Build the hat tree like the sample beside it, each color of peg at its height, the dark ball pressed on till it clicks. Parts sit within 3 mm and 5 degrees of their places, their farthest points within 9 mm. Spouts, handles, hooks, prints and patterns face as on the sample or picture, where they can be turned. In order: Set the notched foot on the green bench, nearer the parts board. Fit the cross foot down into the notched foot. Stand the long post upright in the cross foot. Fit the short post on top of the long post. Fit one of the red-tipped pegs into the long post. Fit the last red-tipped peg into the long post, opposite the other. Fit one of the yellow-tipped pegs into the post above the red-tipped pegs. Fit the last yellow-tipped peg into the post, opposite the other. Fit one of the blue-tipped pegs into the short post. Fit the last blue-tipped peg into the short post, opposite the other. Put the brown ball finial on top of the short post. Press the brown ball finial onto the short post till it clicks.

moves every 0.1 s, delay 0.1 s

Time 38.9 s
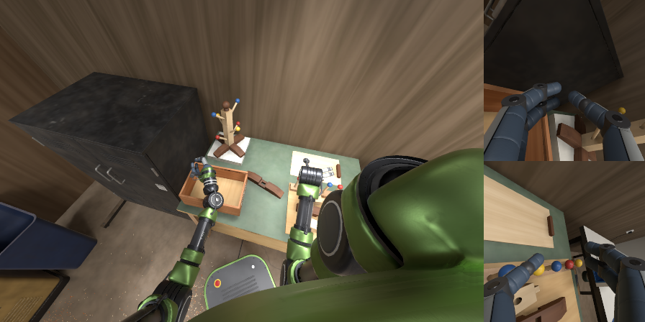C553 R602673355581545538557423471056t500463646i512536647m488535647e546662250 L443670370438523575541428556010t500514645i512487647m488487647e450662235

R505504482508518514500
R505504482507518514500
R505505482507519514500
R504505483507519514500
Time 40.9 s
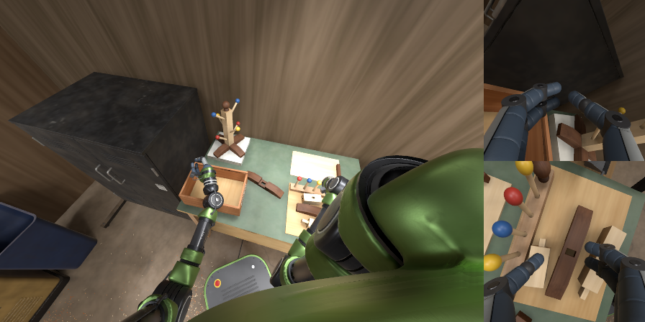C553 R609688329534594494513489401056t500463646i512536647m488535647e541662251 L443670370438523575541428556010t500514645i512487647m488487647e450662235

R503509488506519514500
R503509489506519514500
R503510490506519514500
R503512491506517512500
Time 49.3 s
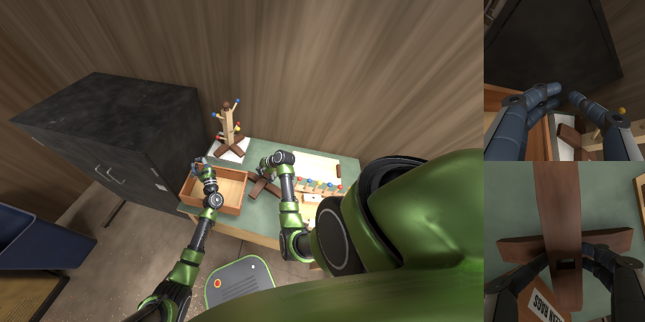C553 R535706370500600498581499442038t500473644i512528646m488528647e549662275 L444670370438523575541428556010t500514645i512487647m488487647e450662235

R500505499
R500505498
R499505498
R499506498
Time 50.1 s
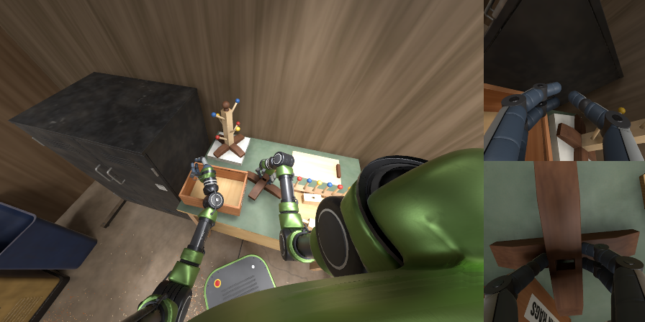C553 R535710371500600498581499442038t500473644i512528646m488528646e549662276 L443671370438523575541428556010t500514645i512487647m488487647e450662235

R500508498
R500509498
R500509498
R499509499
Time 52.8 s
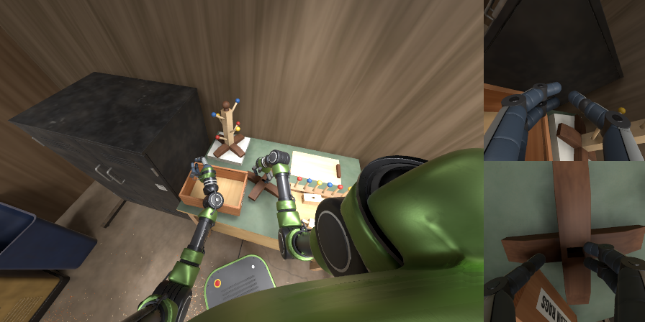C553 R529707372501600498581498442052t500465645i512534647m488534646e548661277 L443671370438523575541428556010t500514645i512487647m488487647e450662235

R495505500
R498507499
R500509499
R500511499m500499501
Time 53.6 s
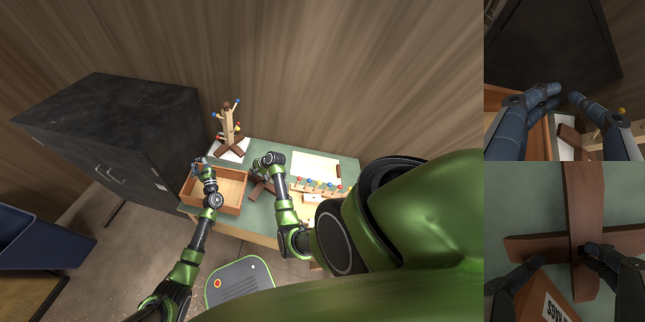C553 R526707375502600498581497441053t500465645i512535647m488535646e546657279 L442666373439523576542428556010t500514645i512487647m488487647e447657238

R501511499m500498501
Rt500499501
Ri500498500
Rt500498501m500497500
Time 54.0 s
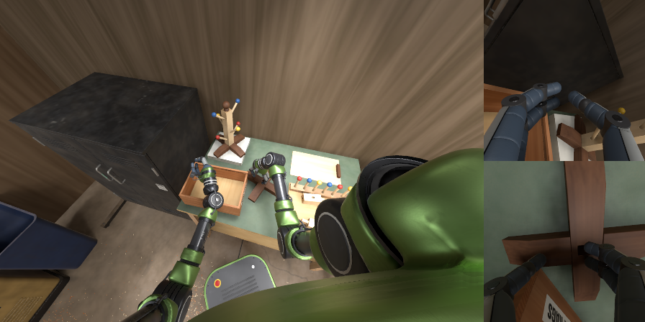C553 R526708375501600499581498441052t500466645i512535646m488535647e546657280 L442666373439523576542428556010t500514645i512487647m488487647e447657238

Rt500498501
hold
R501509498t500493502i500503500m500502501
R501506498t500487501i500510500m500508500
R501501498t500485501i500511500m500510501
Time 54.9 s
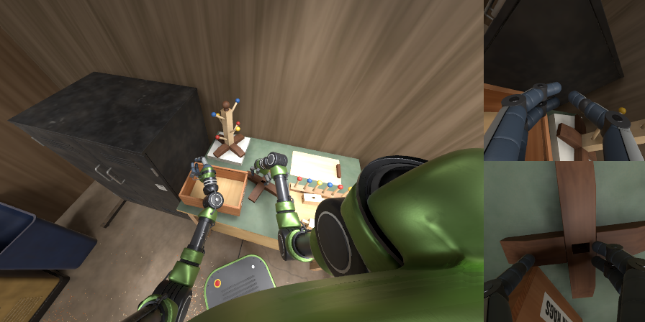C553 R530708371499600497578499437080t500448646i512545647m488546647e549662275 L443671370438523575541428556010t500514645i512487647m488487647e450662235

R542480467495519505500t500507500m500497500
R550485462495521506500m500498500
R553489458494522506500
R555492456494522505500t500502500
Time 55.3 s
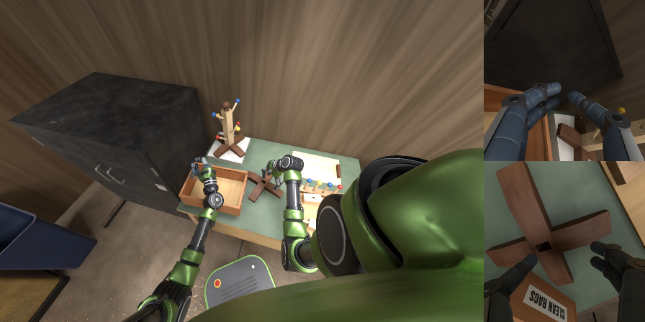C553 R546703359491599493561500421071t500455646i512543647m488543647e550663265 L444670370438523575541428556010t500514645i512487647m488487647e450662235

R555493455494522505500
R554493453494522504500
R554493453495522504500
R553494452495523504500
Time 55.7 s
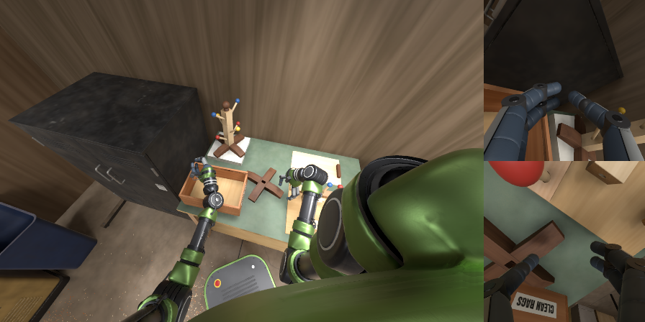C553 R565700344482598490538498408070t500456646i512543647m488543647e546662256 L443670370438523575541428556010t500514645i512487647m488487647e450662235

R553494451495523504500
R553494450494523503500
R552494450494523503500
R551494450495524503500
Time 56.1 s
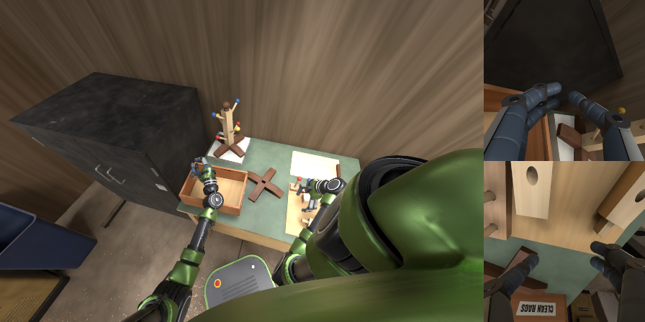C553 R581694328474596491510493401070t500456646i512543647m488543647e539658255 L442666373439523576542428556010t500514645i512487647m488487647e447657238

R549495450495524503500
R547495451495524503500
R543497455495523503500
R537501460496522503500
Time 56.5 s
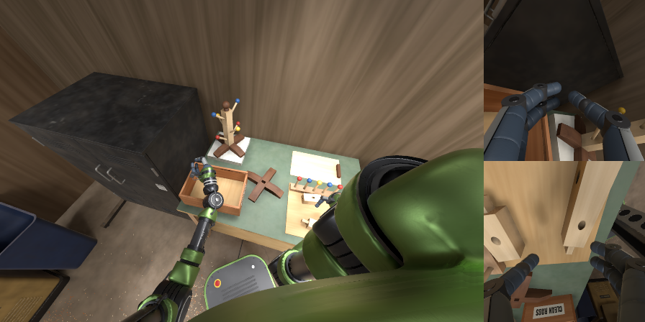C553 R599697311468594494483488402070t500456646i512543647m488543647e540662257 L443670370438523575541428556010t500514645i512487647m488487647e450662235

R527506468497518503500
R517511477498514502500
R509512486498508501500
R503510493499504500500
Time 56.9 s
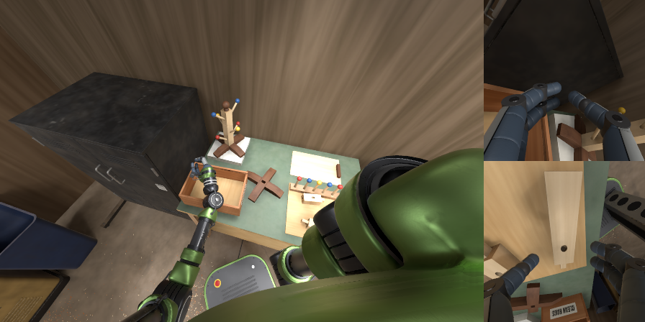C553 R606700303464593498466485407070t500456646i512543647m488543647e540662259 L443670370438523575541428556010t500514645i512487647m488487647e450662235

R500506497
hold
hold
R500500499
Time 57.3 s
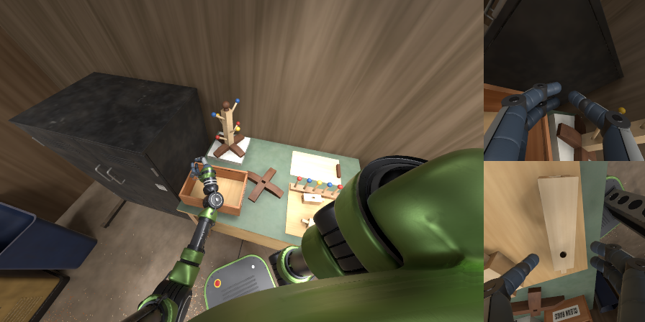C553 R606701302464593498465484408070t500456646i512543647m488543647e540662259 L443670370438523575541428556010t500514645i512487647m488487647e450662235

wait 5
R500500499
hold
hold
hold
R498503499
R497508499
R495516500
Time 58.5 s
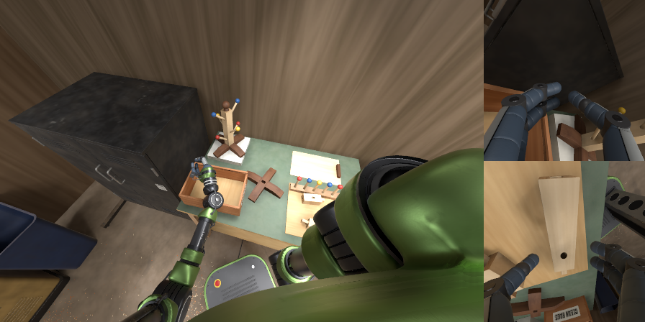C553 R606703303464593498465485408070t500456646i512543647m488543647e539662259 L443671370438523575541428556010t500514645i512487647m488487647e450662235

R494523500
R493527500
R493528499
R495523499500500500500
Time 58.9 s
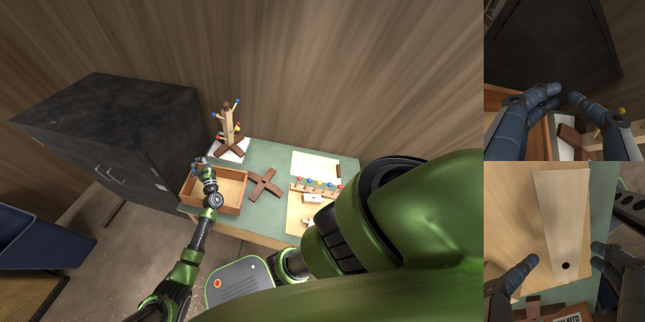C553 R602707304464593498464484408070t500456646i512543647m488543647e535657259 L442666373439523576542428556010t500514645i512487647m488487647e447657238

R497517499
R498509499
hold
hold
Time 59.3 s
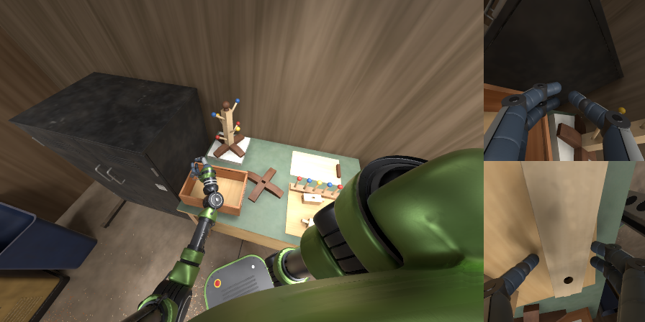C553 R601711304464593498464484408070t500456646i512543647m488543647e534657259 L442666373439523576542428556010t500514645i512487647m488487647e447657238

hold
Rt500504500i500496500m500496500
Rt500505500i500495500m500495500
Ri500495500m500495500
Rt500505500i500495500m500495500
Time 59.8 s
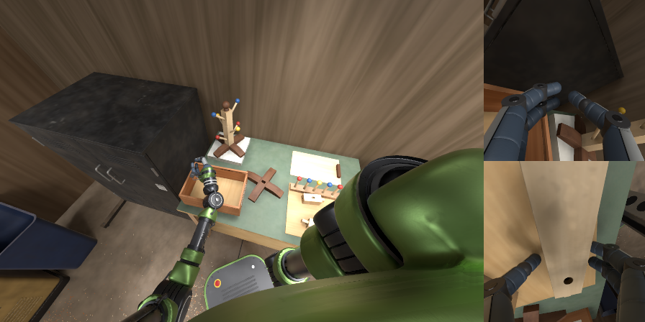C553 R601712304464593498464484408062t500460646i512539647m488539647e534657259 L442666373439523576542428556010t500514645i512487647m488487647e447657238

Rt500505500i500495500m500495500
Rt500505500i500495500m500495500
Rt500505500i500495500m500495500
Rt500505500i500495500m500495500
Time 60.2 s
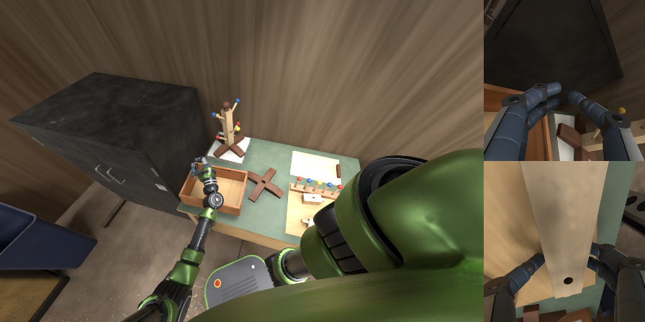C553 R601712304464593498464484408052t500465646i512534647m488534647e534657259 L442666373439523576542428556010t500514645i512487647m488487647e447657238

Rt500506500i500495500m500495500
Rt500506500i500495500m500495500
Rt500506500i500495500m500495500
Rt500507498i500495499m500495499
Rt500520493i500485496m500485496
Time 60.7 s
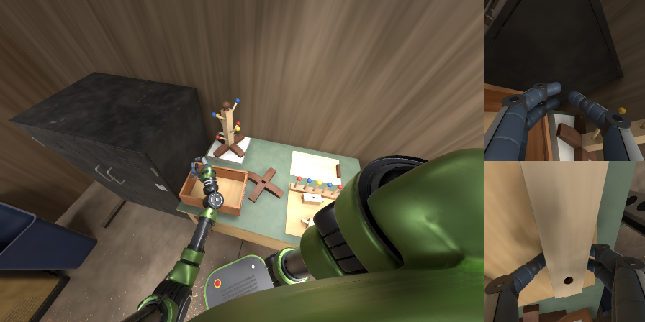C553 R601712304464593498464484408040t500472645i512529647m488529647e534657259 L442666373439523576542428556010t500514645i512487647m488487647e447657238

Rt500532486i500475492m500475492
Rt500534484i500472490m500472490
Ri500471490m500471490
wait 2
R500496499
R501491499
R503483499
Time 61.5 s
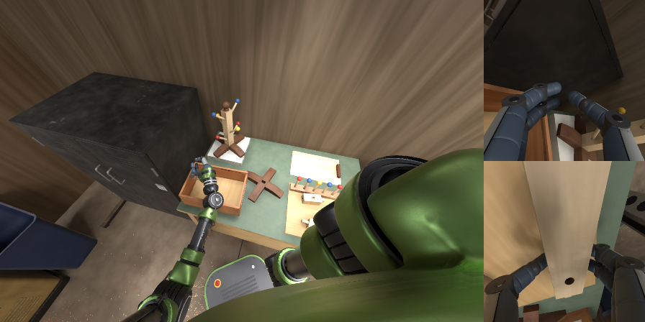C553 R603715303464593498465484408039t500473645i512529647m488529647e536662258 L443671370438523575541428556010t500514645i512487647m488487647e450662235

R504476499
R504470500502498499500
R503469501503496499500
R501472504506492497500
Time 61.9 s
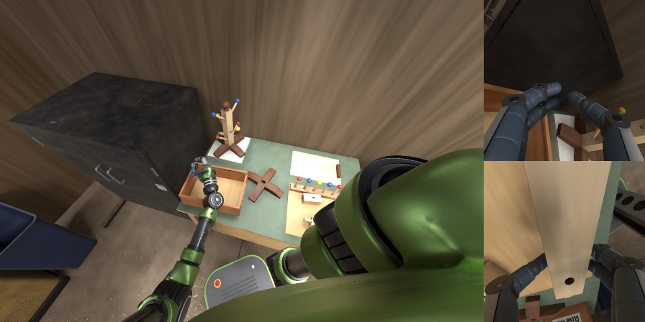C553 R604706303465594499467486407039t500473645i512529647m488529647e538662258 L443671370438523575541428556010t500514645i512487647m488487647e450662235

R497478506508488496500
R493484509511484494500
R489489511513482493500
R486491514514482493500
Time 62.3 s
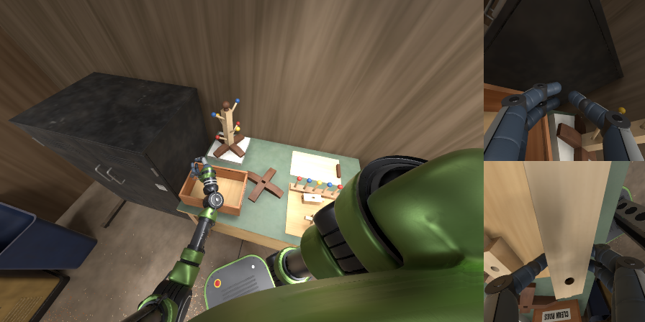C553 R603701306469595503480496402039t500473645i512529647m488529647e537662258 L443671370438523575541428556010t500514645i512487647m488487647e450662235

R484492515514481493500
R483492517514481493500
R483493517514481493500
R482493518515481493500
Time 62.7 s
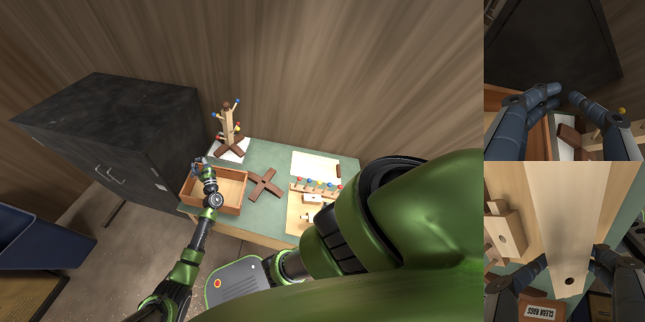C553 R598699312476596512503513401039t500473645i512529647m488529647e533661256 L443671370438523575541428556010t500514645i512487647m488487647e450662235

R481493518515481493500
R480492519515482493500
R479493519515482493500
R479493519515482493500
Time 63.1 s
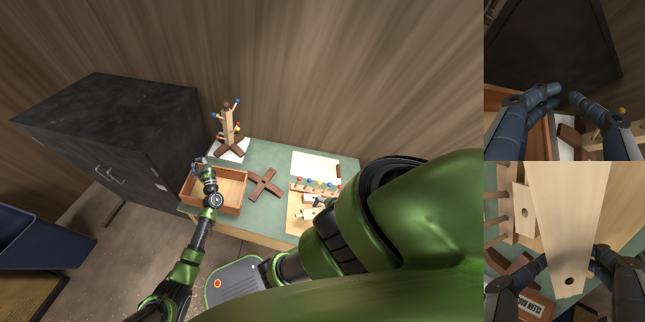C553 R592697319480595524526529408039t500473645i512529647m488529647e530660254 L443670370438523575541428556010t500514645i512487647m488487647e450662235

R479493519515481493500
R479493519515481493500
R479493519515482493500
R479493519516482493500
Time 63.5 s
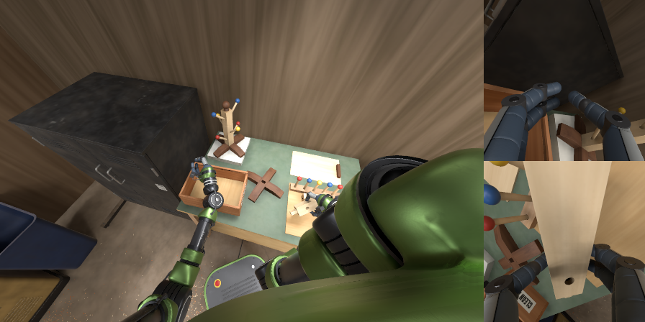C553 R585694326481591536548540422039t500474644i512529647m488529647e528660251 L443671370438523575541428556010t500514645i512487647m488487647e450662235

R478492518516482493500
R478492518516482493500
R478492518516482493500t500532486i500470489m500470489
R477493519516482493500
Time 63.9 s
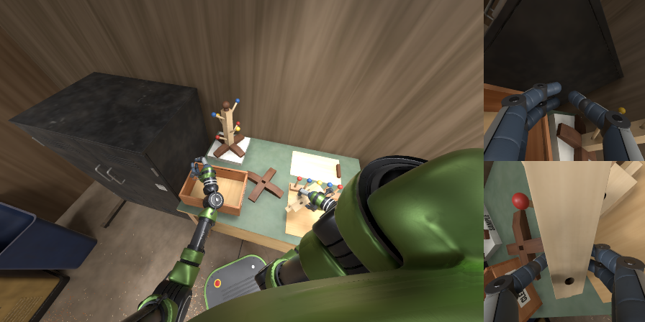C553 R576692334480584550569549446039t500474645i512529647m488529647e529659248 L443671370438523575541428556010t500514645i512487647m488487647e450662235

R477493519516482493500
R477492518516482493500
R477492518516482493500
R477492518516482493500
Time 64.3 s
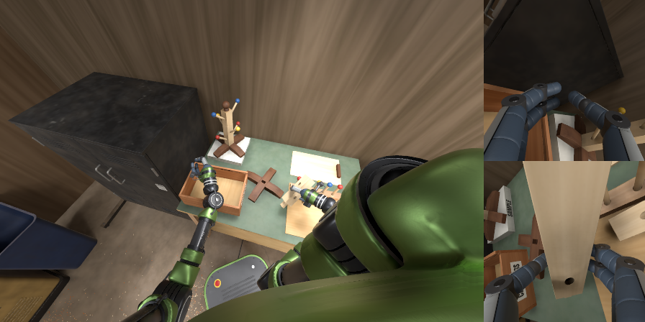C553 R568690341475576560582550472039t500473645i512529647m488529647e531659247 L443671370438523575541428556010t500514645i512487647m488487647e450662235

R477492518516483493500
R477492518516483494500
R476492518517483494500
R476492519517483493500
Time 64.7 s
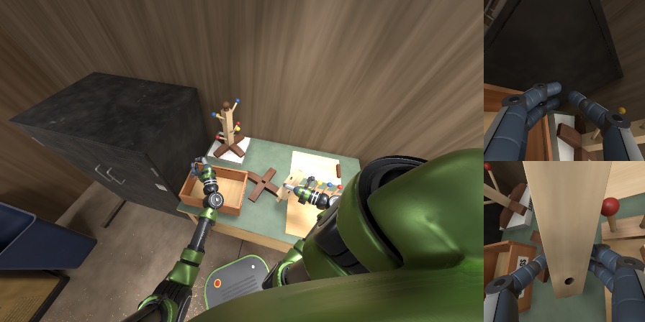C553 R560687348467566568589546499039t500473645i512529646m488529647e535660247 L443671370438523575541428556010t500514645i512487647m488487647e450662235

R476492518517483493500
R476492518517483493500
R476492518517483493500
R476493518517483493500
